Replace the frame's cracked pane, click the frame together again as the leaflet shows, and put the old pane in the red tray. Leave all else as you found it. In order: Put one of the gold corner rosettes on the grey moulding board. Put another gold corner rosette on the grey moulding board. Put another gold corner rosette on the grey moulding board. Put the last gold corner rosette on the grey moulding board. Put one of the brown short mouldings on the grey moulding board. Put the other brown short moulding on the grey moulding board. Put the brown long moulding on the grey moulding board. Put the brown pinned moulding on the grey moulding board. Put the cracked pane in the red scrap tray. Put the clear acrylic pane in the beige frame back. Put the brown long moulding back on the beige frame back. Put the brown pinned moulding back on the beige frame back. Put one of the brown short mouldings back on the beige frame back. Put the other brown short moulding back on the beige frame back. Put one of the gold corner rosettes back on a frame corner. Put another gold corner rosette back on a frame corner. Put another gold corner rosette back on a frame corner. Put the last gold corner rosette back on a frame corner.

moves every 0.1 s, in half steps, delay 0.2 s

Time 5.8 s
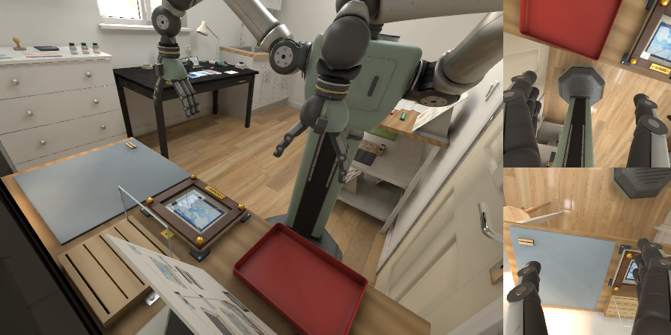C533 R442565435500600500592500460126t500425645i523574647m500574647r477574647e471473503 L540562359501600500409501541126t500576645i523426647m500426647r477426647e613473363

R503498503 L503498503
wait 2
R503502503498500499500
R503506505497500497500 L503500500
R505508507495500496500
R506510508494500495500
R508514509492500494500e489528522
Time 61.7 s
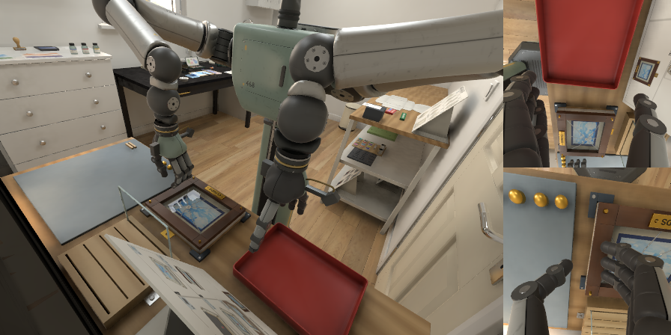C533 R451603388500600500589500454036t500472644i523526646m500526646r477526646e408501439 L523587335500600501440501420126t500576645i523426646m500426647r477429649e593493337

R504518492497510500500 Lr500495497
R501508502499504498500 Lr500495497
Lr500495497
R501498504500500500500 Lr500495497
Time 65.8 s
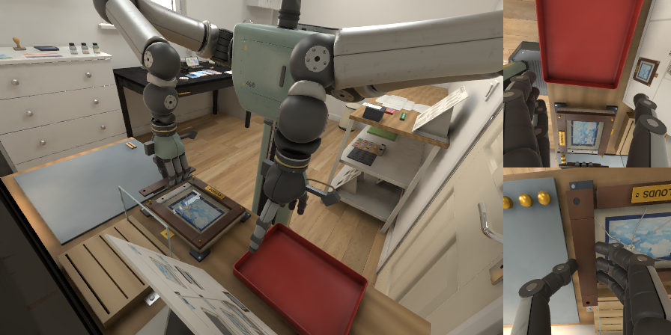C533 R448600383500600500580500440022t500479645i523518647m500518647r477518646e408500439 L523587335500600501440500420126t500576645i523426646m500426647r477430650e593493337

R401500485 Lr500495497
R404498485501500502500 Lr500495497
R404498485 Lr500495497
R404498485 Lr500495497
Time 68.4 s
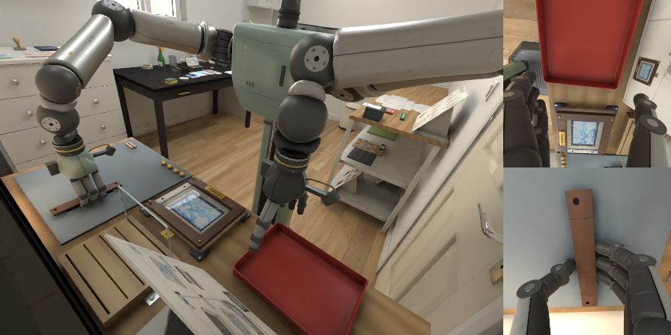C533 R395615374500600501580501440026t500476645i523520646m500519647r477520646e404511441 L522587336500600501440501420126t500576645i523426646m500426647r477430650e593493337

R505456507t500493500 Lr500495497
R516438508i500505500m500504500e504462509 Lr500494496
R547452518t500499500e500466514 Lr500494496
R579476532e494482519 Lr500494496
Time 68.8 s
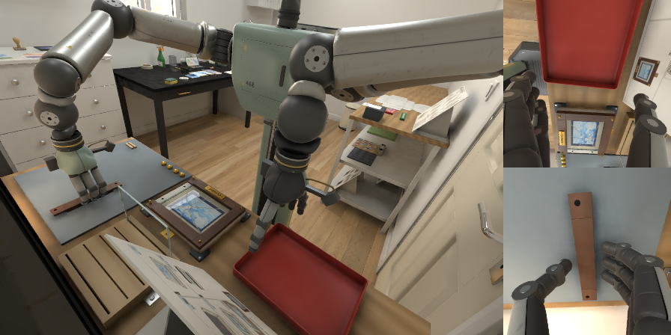C533 R396610374500600500580501440043t500469645i523528647m500529647r477528646e404508442 L522587335500600501440501420126t500576645i523426646m500426647r477430650e593493337

R595494538e493492517 Lr500495497
R600498537e497494510 Lr500495497
R599498533 Lr500495497
R600498530 Lr500495497
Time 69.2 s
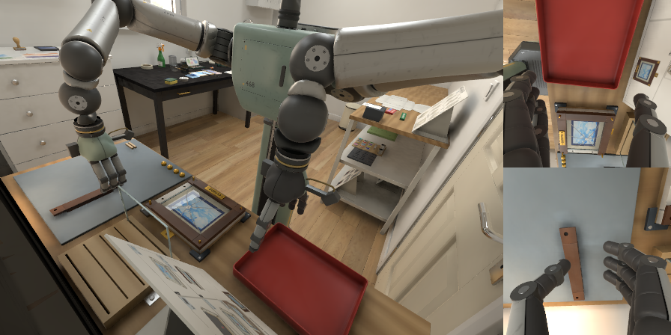C533 R413603380499600500580501440045t500468645i523530647m500530647r477530646e402502447 L523587336500600501440501420126t500576645i523426646m500426647r477430650e593493337

R602500519 Lr500495497
R604500505 Lr500495497
R601500487e534502444 Lr500495497
R598500472e544502434 Lr500494496
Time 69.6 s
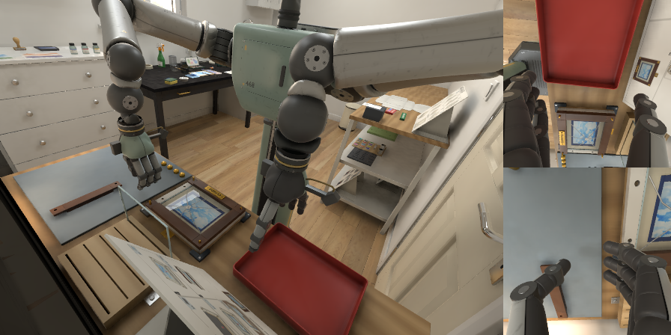C533 R432603385499600500580501440045t500468645i523530647m500530647r477530646e404502445 L522587336500600501440501420126t500576645i523426646m500426647r477430650e593493337

R595498457499500498500e553502430 Lr500494496
R589498449e559504431 Lr500494496
R589498446 Lr500495497
R588498448 Lr500495497
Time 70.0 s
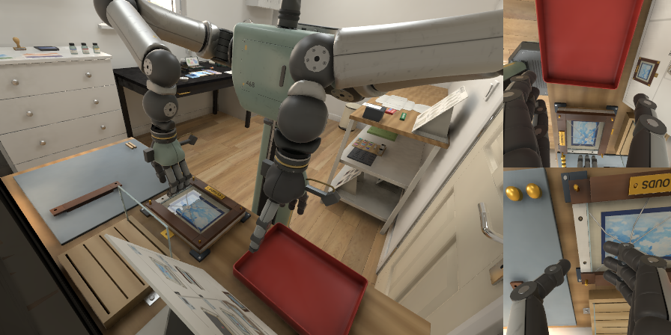C533 R454603379500600501580501440045t500468645i523530647m500530647r477530646e413502432 L523587335500600501440501420126t500576645i523426646m500426647r477430650e593493337

R588498448 Lr500495497
R588498448 Lr500495497
R587498446e585506447 Lr500495497
R580500451 Lr500495497
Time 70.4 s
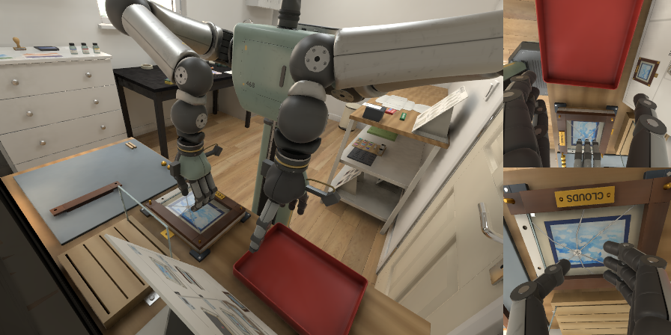C533 R473603367500600501580501440045t500468645i523530647m500530647r477530646e428504417 L523587335500600501440501420126t500576645i523426646m500426647r477430650e593493337

R561510464 Lr500495497
R536518482497500500500 Lr500494496
R513514494 Lr500494496
Lr500494496
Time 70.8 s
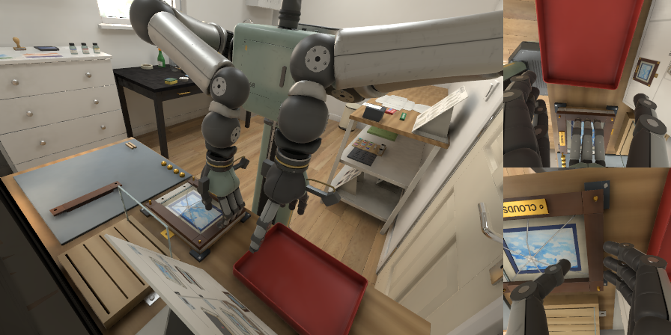C533 R490604356500600501580501440045t500468645i523530647m500530647r477530646e445506408 L523587335500600501440500420126t500576645i523426646m500426647r477430650e593493337

R500498503 Lr500495497
Lr500495497
Lr500495497
Lr500495497
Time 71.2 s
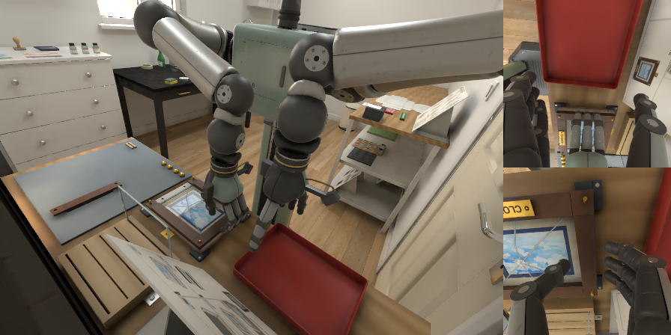C533 R492606355500600500580500440045t500468645i523530647m500530647r477530646e446508407 L522587335500600501440501420126t500576645i523426646m500426647r477430650e593493337

R500506503t500503500i500497500m500496500r500497500 Lr500495497
R500520503t500505500i500495500m500495500r500496500 Lr500495497
R500526503m500495500 Lr500495497
R501520504t500505500i500495500m500495500r500496500 Lr500494496
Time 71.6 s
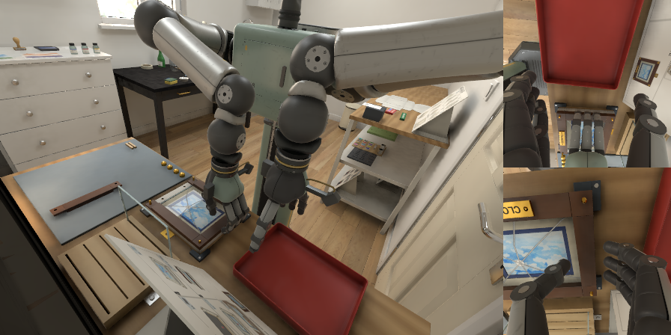C533 R492607355500600500580500440043t500469645i523529647m500529647r477529646e446509406 L523587335500600501440501420126t500576645i523426646m500426647r477430650e593493337

R498510504t500505500i500495500m500495500r500496501 Lr500494496
R498502504t500505500i500495500m500495500r500496501 Lr500495497
Rt500505500i500495500m500495500r500496500 Lr500495497
Rt500505500i500495500m500495500r500494500 Lr500495497
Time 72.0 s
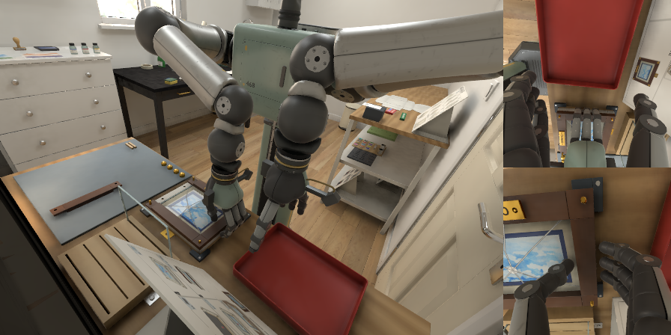C533 R492611355500600500580500440033t500473645i523524646m500524647r477525646e447511406 L523587335500600501440501420126t500576645i523426646m500426647r477430650e593493337

Rt500505500i500495500m500495500r500494500 Lr500494496
Rt500499500i500499500m500499500r500495500 Lr500495497
R500498503t500501500m500498500r500499500 Lr500494496
Rt500508497i500496498m500496498r500497498 Lr500495497
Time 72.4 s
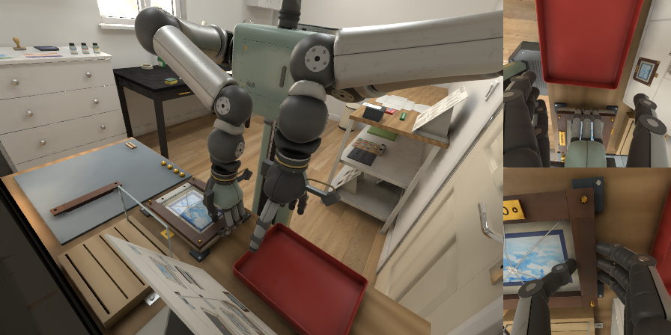C533 R492611355500600500580500440024t500478645i523520647m500520647r477520647e446511406 L523587335500600501440501420126t500576645i523426646m500426647r477430650e593493337

Rt500515495i500493498m500492498r500494498 Lr500495497
Rt500519493i500491497m500490497r500491497 Lr500495497
Lr500495497
Ri500491497m500490496r500491497 Lr500493496
Rt500516494 Lr500495497
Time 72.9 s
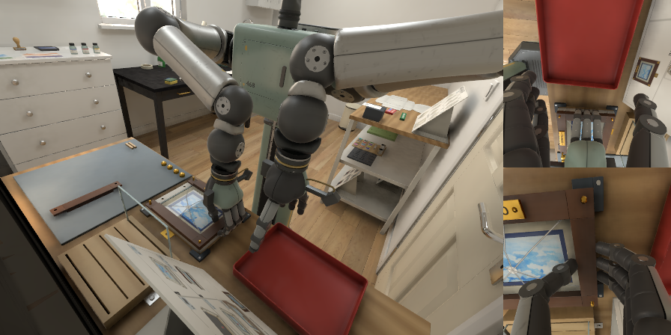C533 R492611355500600500580500440022t500479645i523519646m500519647r477519647e446511406 L523587335500600501440501420126t500576645i523426646m500426647r477430650e593493337

R500492503 Lr500493496
R500484503 Lr500495497
R500478503 Lr500495497
R500478503 Lr500495497
R500476503 Lr500495497
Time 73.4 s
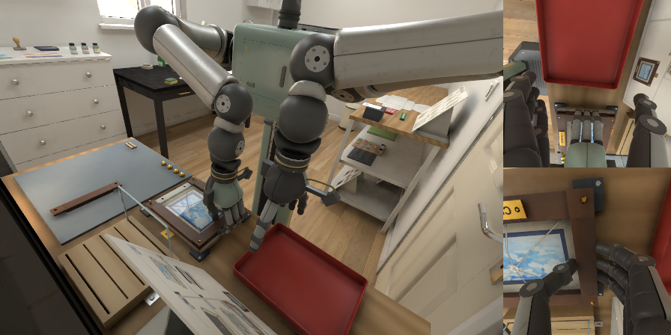C533 R492609355500600500580500440022t500479645i523519646m500519647r477519647e446510406 L523587335500600501440501420126t500576645i523426646m500426647r477430650e593493337

R502476503 Lr500495497
R495474506 Lr500495497
R484468512 Lr500495497
R462472527e468472520 Lr500495497
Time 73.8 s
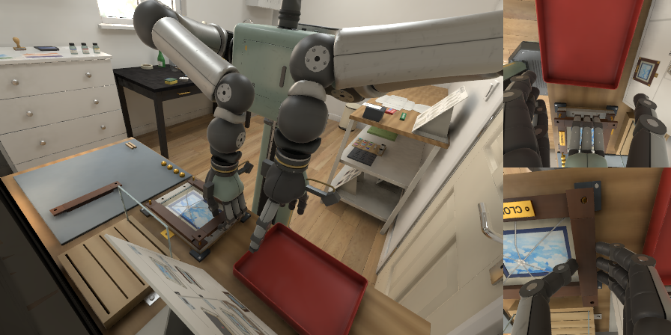C533 R492605355500600500580500440022t500479645i523519646m500519647r477519647e446508407 L523587335500600501440501420126t500576645i523426646m500426647r477430650e593493337

R435486543e449458536 Lr500495497
R414494556e430466547 Lr500494496
R412498560502500499500e425486550 Lr500495497
R410498559e426492555 Lr500493496
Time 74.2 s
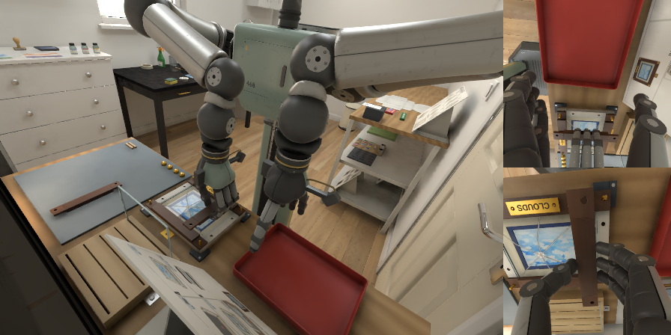C533 R482600361500600500580500440022t500479645i523519646m500519647r477519647e434499415 L523587335500600501440501420126t500576645i523426646m500426647r477430650e593493337

R410498559e430492560 Lr500495497
R411498558 Lr500495497
R412500560 Lr500495497
R408498553503500500500 Lr500495497
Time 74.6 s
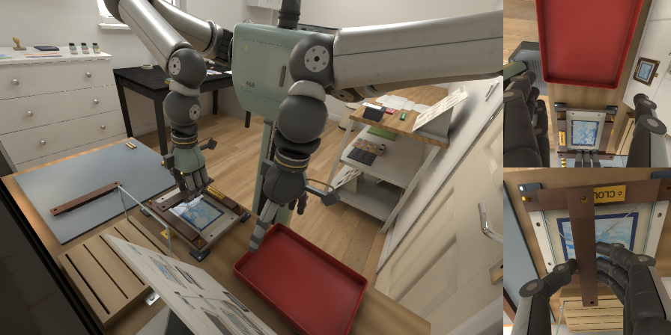C533 R464600372500600500580500440022t500479645i523519646m500519647r477519647e422498425 L522587335500600501440501420126t500576645i523426646m500426647r477430650e593493337

R405498538 Lr500493496
R399498517 Lr500495497
R401500492 Lr500495497
R405498467 Lr500495497
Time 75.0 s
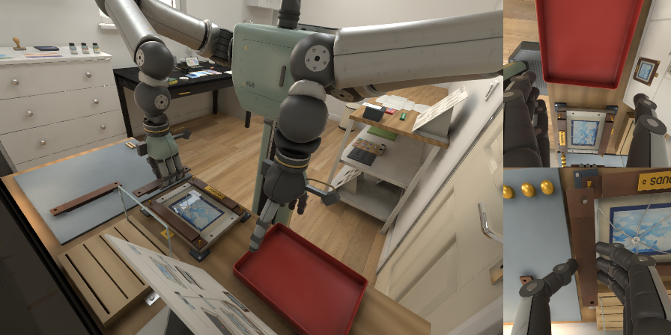C533 R442600383500600501580500440022t500479645i523519646m500519647r477519647e407498442 L523587336500600501440500420126t500576645i523426646m500426647r477430650e593493337

R414498448 Lr500495497
R422500438501500502500 Lr500495497
R423500432 Lr500495497
R435516443 Lr500494496
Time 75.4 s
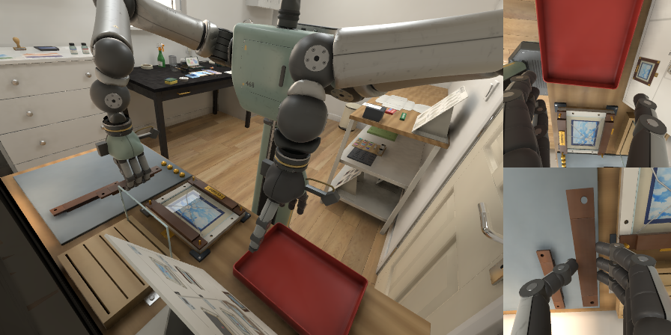C533 R422600375501600501580500440022t500479645i523519646m500519647r477519647e408500439 L522587336500600501440500420126t500576645i523426646m500426647r477430650e593493337

R457544464 Lr500495497
R477560482e514540468 Lr500493496
R491558494e508534480 Lr500495497
R498542501 Lr500495497
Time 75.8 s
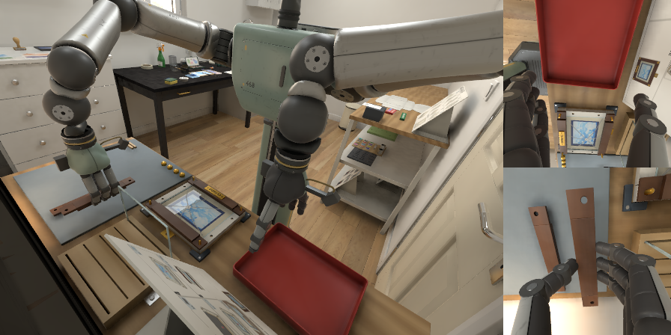C533 R409607364500600502580501440022t500479645i523519646m500519647r477519647e412507431 L523587335500600501440500420126t500576645i523426646m500426647r477430650e593493337

R502526503 Lr500495497
R502512503 Lr500495497
Lr500495497
Lr500494496
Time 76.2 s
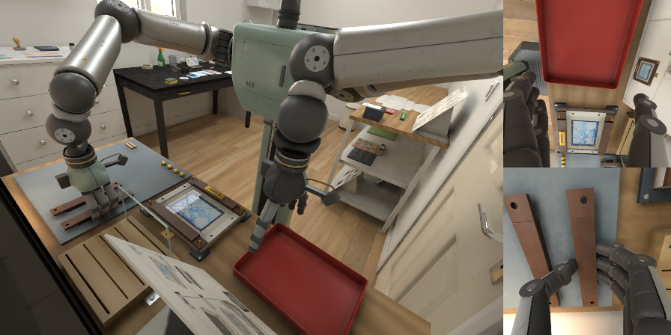C533 R409615363500600502580501440022t500479645i523519646m500518646r477518646e412510430 L523587335500600501440500420126t500576645i523426646m500426647r477430650e593493337

Lr500495497
Lr500494496
Rt500509497i500495499m500495499r500496499 Lr500495497
R501502504t500501500i500500501m500499500r500499500 Lr500495497
Rt500499500i500501500m500501500r500501500 Lr500495497
Rm500501500r500501500 Lr500494496
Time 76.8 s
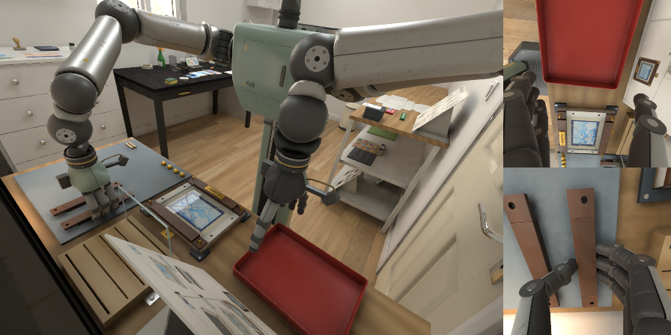C533 R409615363500600501580501440022t500479645i523519646m500518646r477518646e412510430 L523587336500600501440501420126t500576645i523426646m500426647r477430650e593493337

Rt500500499i500502500m500502500r500502500 Lr500495497
R502500503t500500499i500502500m500502500r500502500 Lr500493496
R502496503t500496499i500507500m500507500r500507500 Lr500495497
R502488503t500491500i500511500m500512500r500512500 Lr500495497
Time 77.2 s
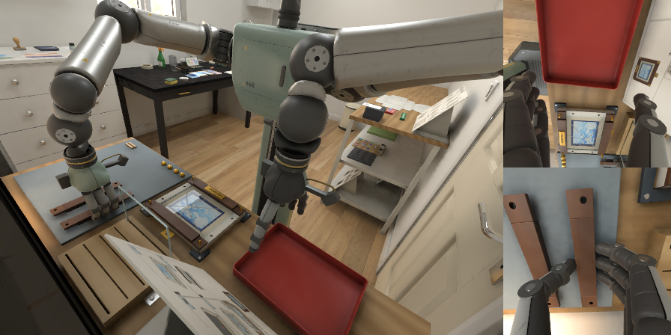C533 R409615363500600501580501440025t500476645i523520646m500519646r477519646e412510430 L523587335500600501440501420126t500576645i523426646m500426647r477430650e593493337

R502468503t500491500i500510500m500511500 Lr500495497
R505440507500498500500t500494500i500506500m500507500 Lr500495497
R514438517500488500500t500497500m500502500r500502500 Lr500494496
R527466535500474500500 Lr500494496
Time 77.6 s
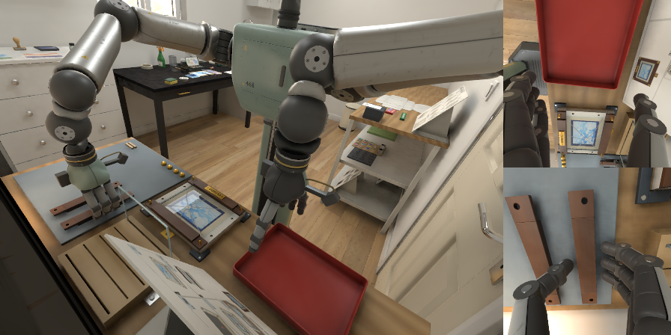C533 R409612363500600501580501440040t500471645i523528646m500529646r477528646e412509431 L522587335500600501440501420126t500576645i523426646m500426647r477430650e593493337

R537490545502466499500 Lr500495497
R541496547500464497500e489480525 Lr500495497
R540498545499464498500e490480524 Lr500495497
R541500547500464500500 Lr500495497
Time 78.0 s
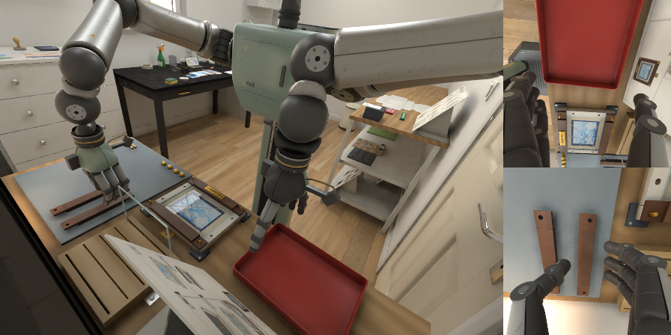C533 R414604369500600501589501454045t500468645i523531646m500531646r477531646e409502436 L523587336500600501440500420126t500576645i523426646m500426647r477430650e593493337

R541498544502464499500 Lr500495497
R542498539502464499500 Lr500495497
R541498527500464500500 Lr500495497
R542500514499464498500 Lr500493496
